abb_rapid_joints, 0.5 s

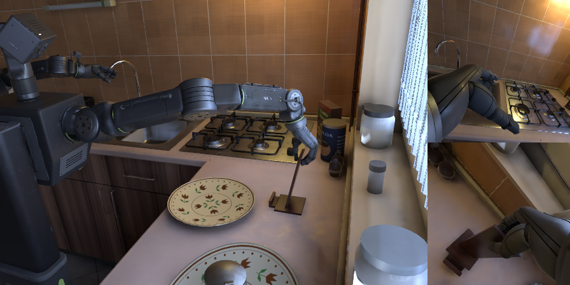R joints -21 107 -9 56 104 -62 53, 359 -739 174, -5 28 -96, 11 -95 -28, 8, tips 14 27 104, 18 49 105, 6 47 105, -10 46 102, -23 44 91. L joints 105 53 -83 134 49 -62 132, 487 42 396, 34 -77 -54, -94 -33 -13, 81, tips 13 10 103, 18 -89 104, 3 -89 105, -11 -90 102, -24 -88 86. Torso joints 803. Camera -641 -879 681, 84 37 -40, 37 -93 -7
T_ROB_R: MoveAbsJ [-21.3,107.1,-9.1,55.6,104.2,-62.1,52.6], vmax, fine, tool0;
T_ROB_R: g_MoveTo 8.2;
T_ROB_R: Set_thumb [14.2,27.1,103.9];
T_ROB_R: Set_index [18.1,48.6,105.4];
T_ROB_R: Set_middle [5.7,47.3,104.9];
T_ROB_R: Set_ring [-10.4,46.1,101.6];
T_ROB_R: Set_little [-22.9,44.2,90.7];
T_ROB_L: MoveAbsJ [105.3,52.5,-82.5,133.7,48.7,-62.3,131.9], vmax, fine, tool0;
T_ROB_L: g_MoveTo 80.6;
T_ROB_L: Set_thumb [12.6,10.3,103.3];
T_ROB_L: Set_index [17.8,-89.0,104.3];
T_ROB_L: Set_middle [3.4,-89.5,105.3];
T_ROB_L: Set_ring [-10.6,-90.1,102.1];
T_ROB_L: Set_little [-23.6,-87.9,85.7];
Set_torso [803.1];

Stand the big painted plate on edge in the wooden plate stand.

T_ROB_R: MoveAbsJ [-3.5,111.6,-20.7,59.3,106.3,-71.0,53.1], vmax, fine, tool0;
T_ROB_R: g_MoveTo 37.3;
T_ROB_R: Set_thumb [12.5,14.7,104.4];
T_ROB_R: Set_index [17.4,64.7,105.4];
T_ROB_R: Set_middle [3.4,64.5,105.4];
T_ROB_R: Set_ring [-10.3,63.6,101.6];
T_ROB_R: Set_little [-22.9,66.6,91.9];
T_ROB_L: MoveAbsJ [105.4,52.6,-82.5,133.7,48.8,-62.4,131.9], vmax, fine, tool0;
